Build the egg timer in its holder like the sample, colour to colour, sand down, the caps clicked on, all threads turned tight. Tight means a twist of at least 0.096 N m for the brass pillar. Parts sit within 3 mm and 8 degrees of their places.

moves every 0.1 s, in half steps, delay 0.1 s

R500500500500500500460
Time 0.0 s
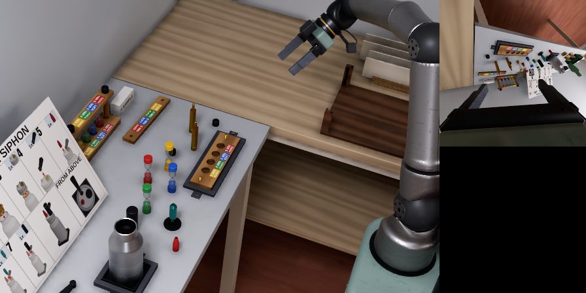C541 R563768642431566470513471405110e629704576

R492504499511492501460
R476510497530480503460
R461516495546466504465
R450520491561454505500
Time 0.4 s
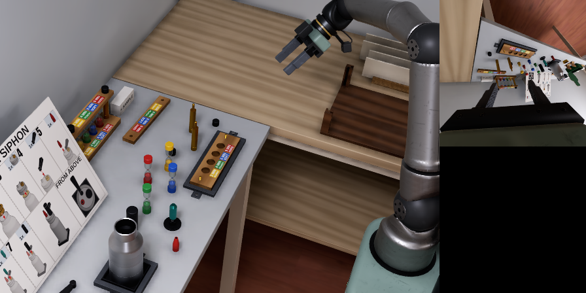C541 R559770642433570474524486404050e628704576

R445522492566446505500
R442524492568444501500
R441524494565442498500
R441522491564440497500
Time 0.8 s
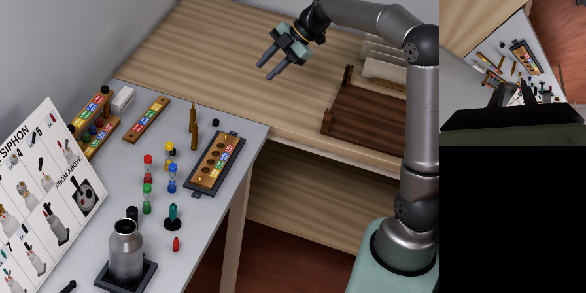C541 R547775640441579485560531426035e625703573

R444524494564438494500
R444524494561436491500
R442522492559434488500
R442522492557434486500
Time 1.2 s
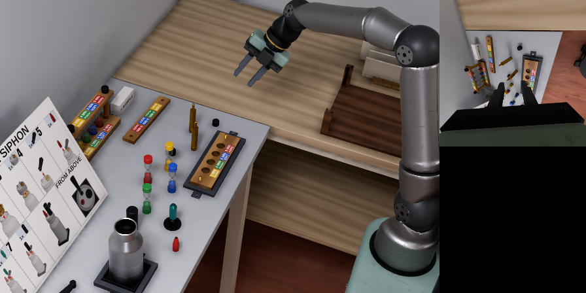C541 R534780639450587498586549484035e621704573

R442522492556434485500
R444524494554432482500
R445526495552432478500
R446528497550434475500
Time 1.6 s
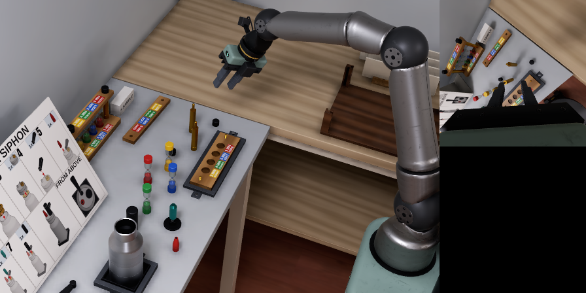C541 R522786637459591512582531547035e614706575

R459528499540444478500
R474528504525464486500
R487522506513480491500
R493516504507488493500
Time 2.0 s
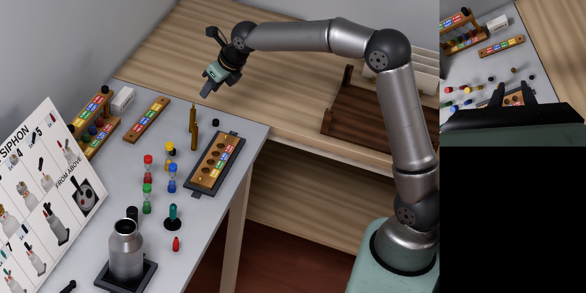C541 R514792637466592522562504579035e606710577

R497508503506494498500
R500502503503498500500
R500500500
hold
hold
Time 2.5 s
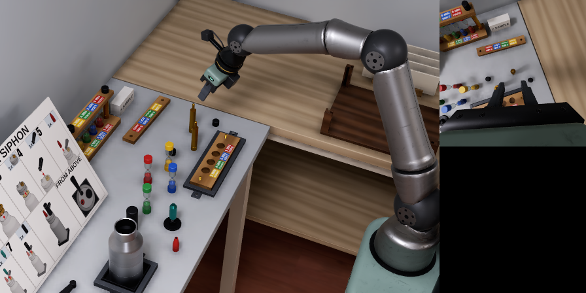C541 R513793638467591523558500581035e604711577

R501500501
hold
hold
R494520505
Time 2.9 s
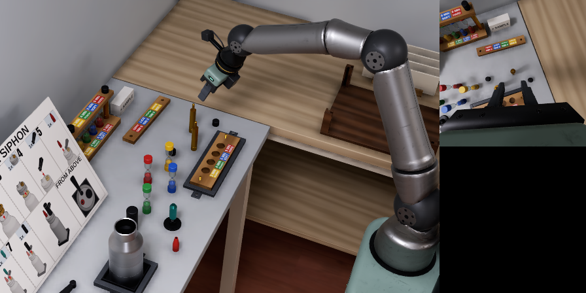C541 R513793638467591523558500581035e604711577

R487542512
R481556517
R481558517
R482554516
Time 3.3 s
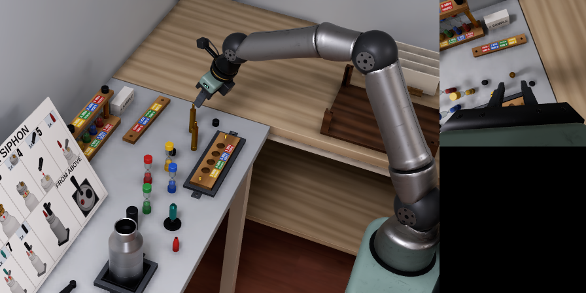C541 R510803641467592523558500581035e600714581

R484548512
R484544509
R485542510
R488534511
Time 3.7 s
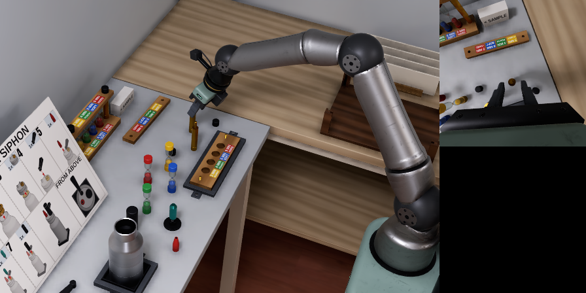C541 R506813643467592523558500581035e594719585

R491528508
R493518504
R497512503
hold
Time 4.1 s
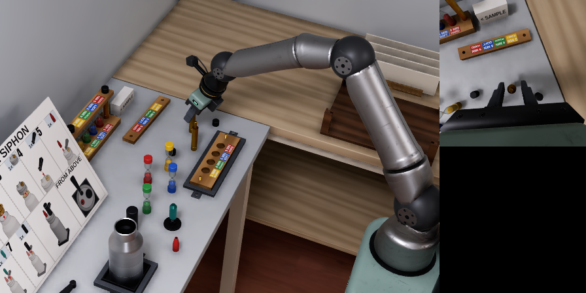C541 R504819645467592523558500581035e591723588

hold
R500500500
hold
R500500500500500500465
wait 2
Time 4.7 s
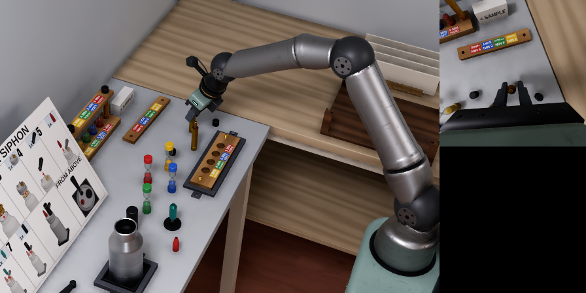C541 R504819645467591523558500581016e591723588

hold
R501496499
R509480495499502499500
R523460490500504500500e528476486
R549452480500506500500e548456473
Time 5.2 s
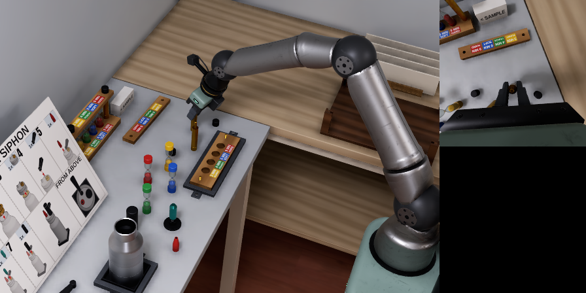C541 R506816644468592523559500581017e591722587

R575454471500508500500
R587460463500510500500
R584470465500510500500
R557494476500506500500
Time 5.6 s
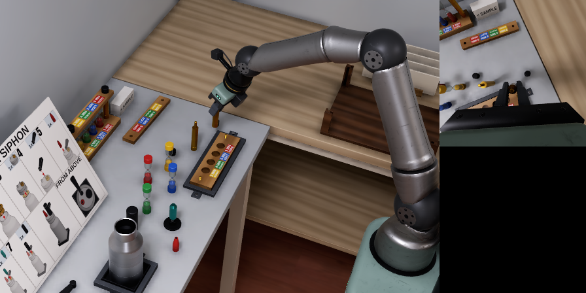C541 R522807638469591526564500577017e604711578

R526516490500504500500
R507522499
R503512497
R503506497
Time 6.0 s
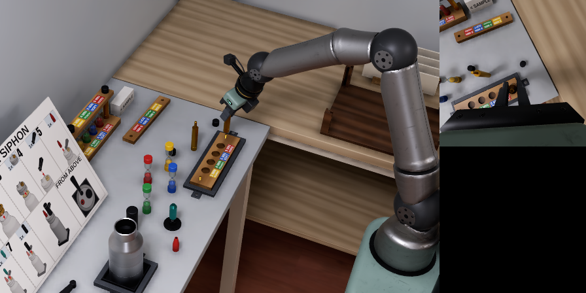C541 R528809635469591527566500575017e608708574

hold
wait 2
R500502500
R499506499
R499510499
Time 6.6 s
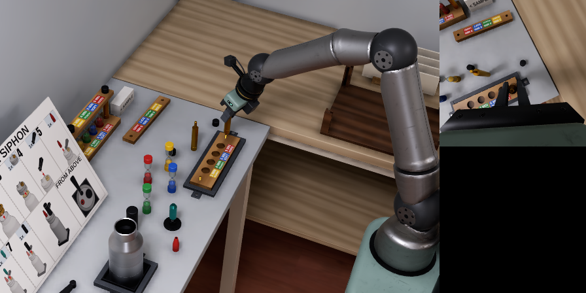C541 R528810635469591527566500575017e608708575

R499510499
R500510500
R500510500
R500510500
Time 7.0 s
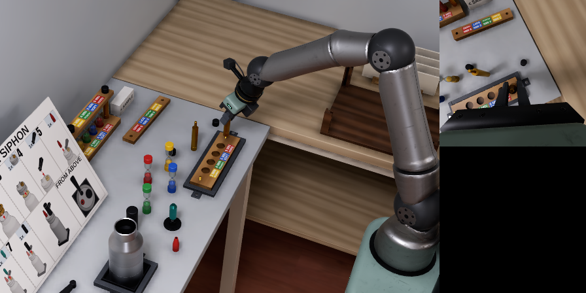C541 R528812635469591527566500575017e607709575

R500510500
R500508500
R500500500
hold
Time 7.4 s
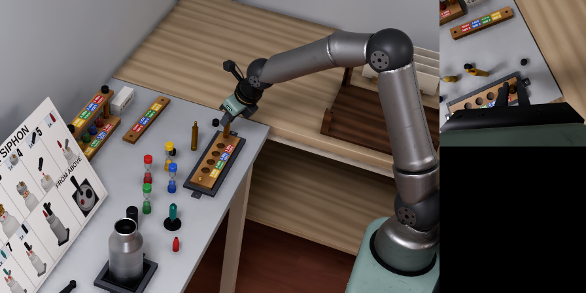C541 R528814635469591527566500575017e606709576

hold
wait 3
R500500500500500500512
hold
hold
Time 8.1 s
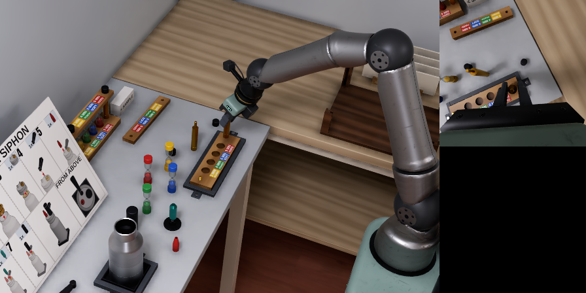C541 R528814635469591527566500575029e606709575

hold
R500500500499498499500
R500502500492488491500
R500506500487470482500
R500508500487438477500
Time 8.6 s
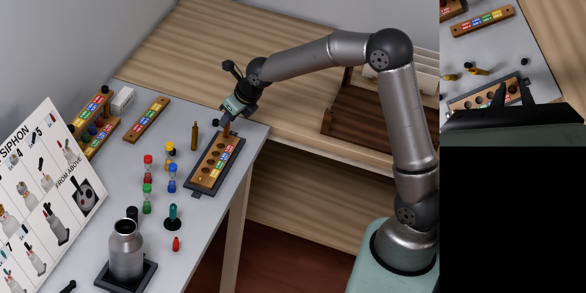C541 R528814635471593524563500577029e606710577

R500506497490410474500
R503504497493398474500
R502506496497394473500
R504506499505394472500
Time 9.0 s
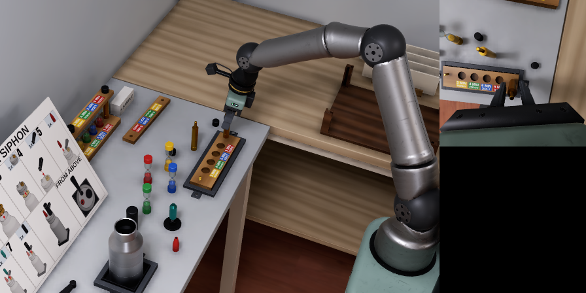C541 R528815634483598502507499600029e606716590

R503506500509396476500
R503504500506396486500
R501500501504394496500
R501500501501396499500
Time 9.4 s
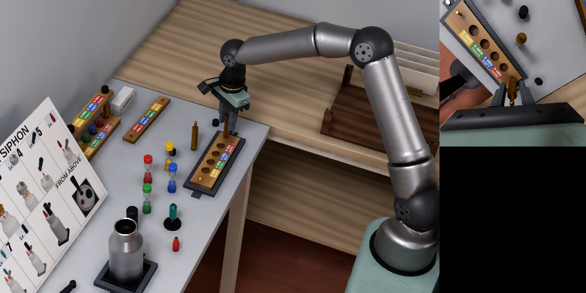C541 R529816634500600499433500574029e603721597

R499500499500396500500
R499502499499396501500e521514530
R501500499500394500500
R501500501500394500500
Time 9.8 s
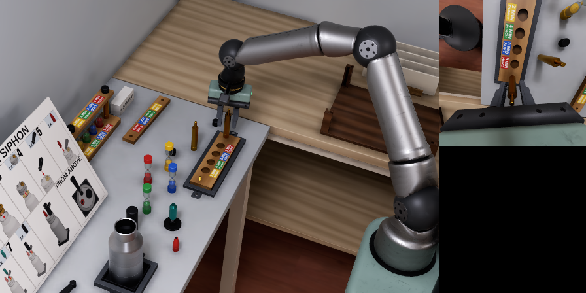C541 R529816634500600500400500503029e606724602

R500500500500396500500
R501500501500396500500
R499500499500402500500
R497500500499440501500
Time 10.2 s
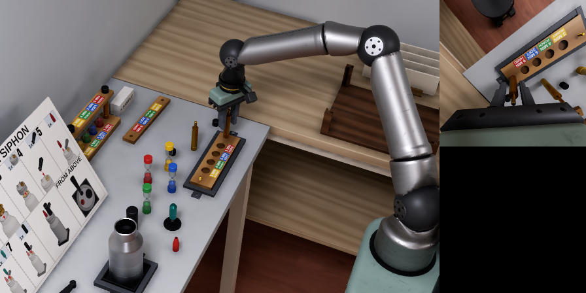C541 R529816634501600500428501430029e610727608

R500500500499480501500
hold
R500500500
R500500500500500500472
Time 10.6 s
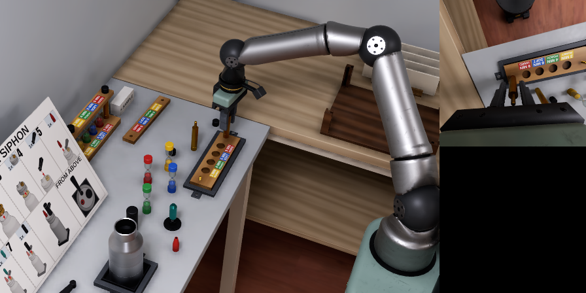C541 R529816634500600500450500414029e611728610

R500500500
hold
hold
R500500500500508500500
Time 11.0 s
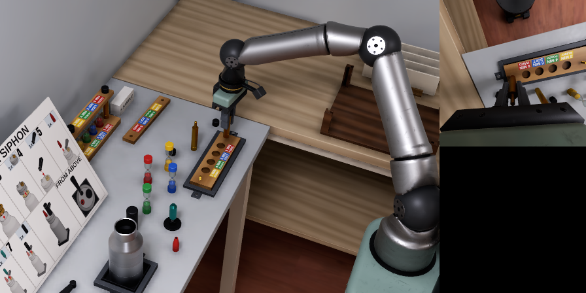C541 R529816634500600500450500413016e611728610

R500500500500546500500
R500500500500586500500
R500500500500604500500
R500500500500606500500e486486478
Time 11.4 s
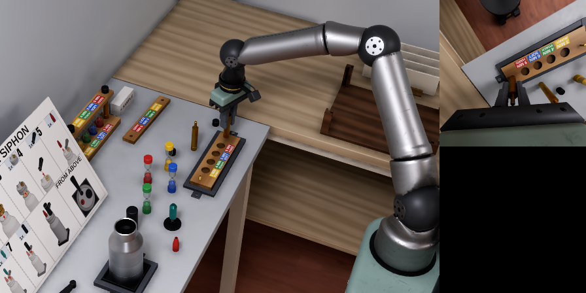C541 R529816634500600500424500436017e609726607

R500500500500606500500
R500502500500608500500
R499502499500608500500
R499502499500606500500
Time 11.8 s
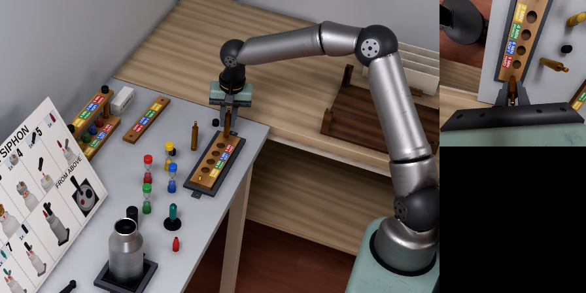C541 R529816634500600500401500512017e606723601

R500502500500606500500
R500502500500608500500
R500502500500608500500
R500502500500606500500
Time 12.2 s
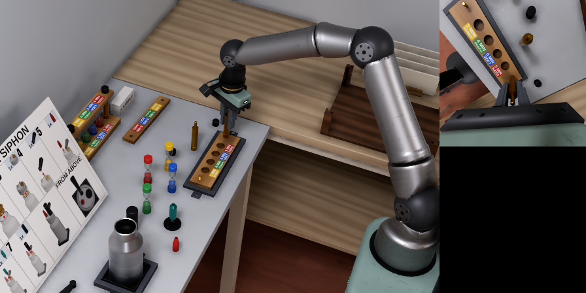C541 R529816634500600500441500581017e602721595

R500502500500606500500
R499502501500606500500
R499502501500606500500e487498485
R500502500500608500500
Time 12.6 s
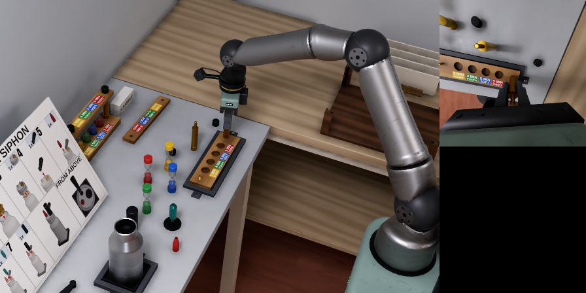C541 R529816634500600500518500598017e598719590

R500502500500608500500
R500502500500606500500
R500502500500606500500
R500502500500606500500
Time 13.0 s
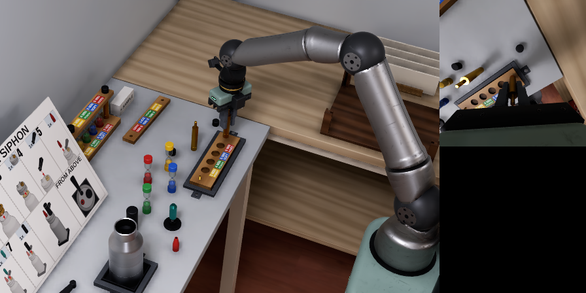C541 R529816634500600500584500554017e595719586

R500502500500606500500
R500502500500608500500
R500502500500608500500
R500502500500606500500
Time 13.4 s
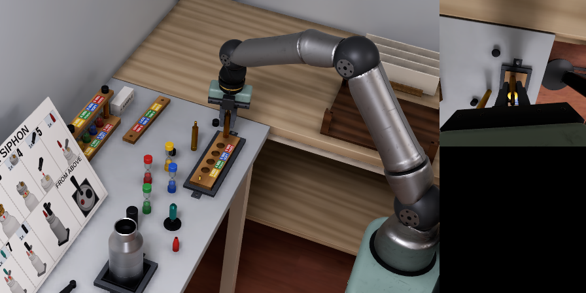C541 R529816634500600500597500475017e591719581

R500502500500606500500
R501502501500606500500
R500502500500608500500e487504485
R501502499500608500500
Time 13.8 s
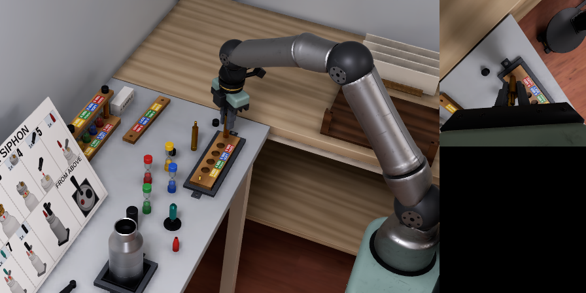C541 R529816634500600500548500412017e587719577

R501502499500606500500
R500502500500606500500
R500502500500606500500
R500502500500600500500
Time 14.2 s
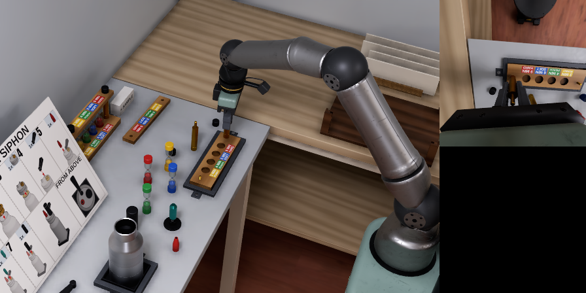C541 R529816634500600500469500405017e584720572

R500502500500562500500
hold
R500502500500502500500
hold
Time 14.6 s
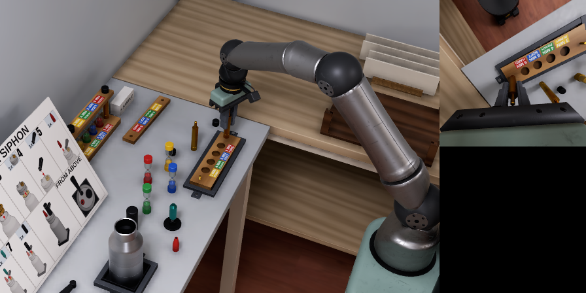C541 R529816634500600500428500430017e581722569

R500502500500500500511
hold
hold
hold
hold
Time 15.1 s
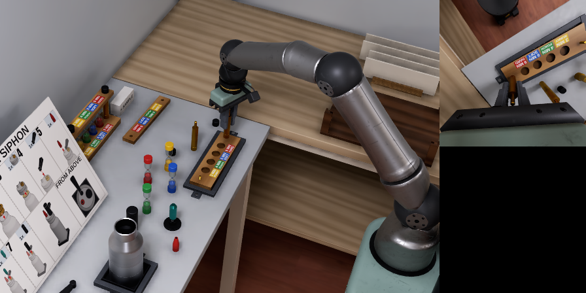C541 R529816634500600500428500431017e581722569

hold
R500500500500490500500
R500500500500454500500
R500500500500414500500
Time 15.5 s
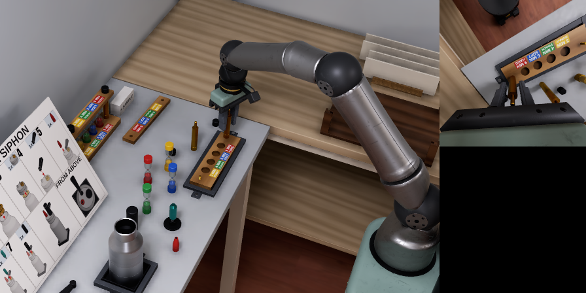C541 R529816634500600500430500429028e581722570

R500500500500396500500
R499500501500392500500
R499500501500394500500
R500498500500394500500
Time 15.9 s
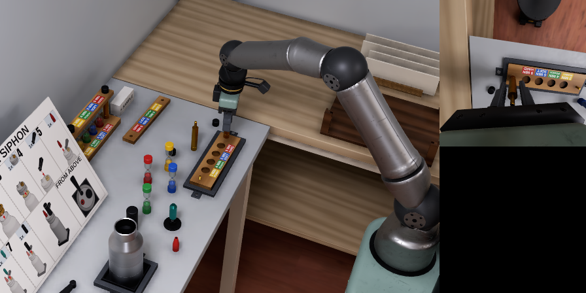C541 R529817634500600500495500400028e584720574

R500498500500394500500
R500500500500394500500
R500502500500394500500
R501500499499392499500
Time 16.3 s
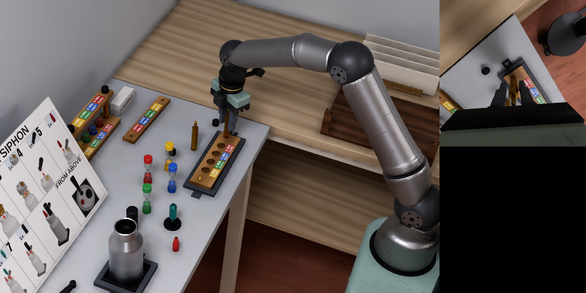C541 R529816634500600501569500428028e588719578

R500500500499392499500
R500500500499394501500
R500500500499394501500
R500500500500394500500
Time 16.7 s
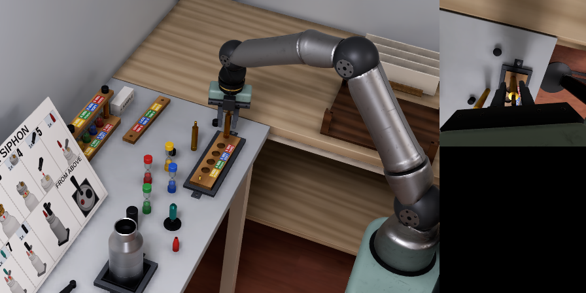C541 R529816634500600500600500502028e592719582

R500500500500392500500
R500500500500392500500
R500500500500394500500
R500500500500394500500
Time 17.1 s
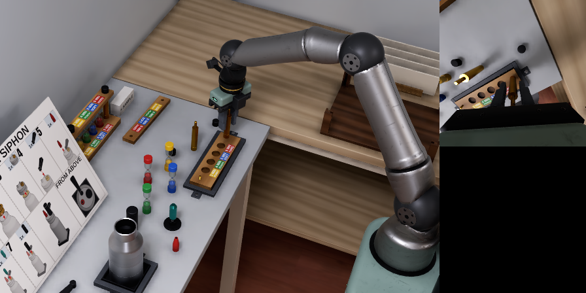C541 R529816634500600500567500574028e595719587

R500500500500392500500
R500502500500392500500
R500502500500394500500
R500500500500394500500e520506528
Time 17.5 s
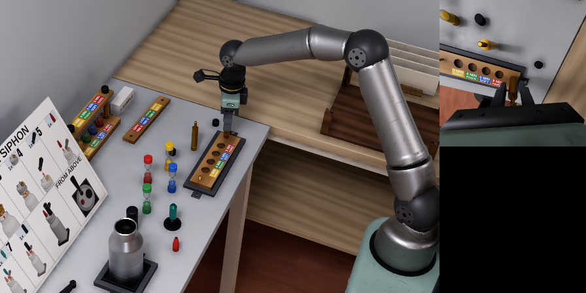C541 R529816634500600500491500600028e599720591

R500498500500394500500
R501500501500394500500
R500500500500392500500
R500500500500392500500
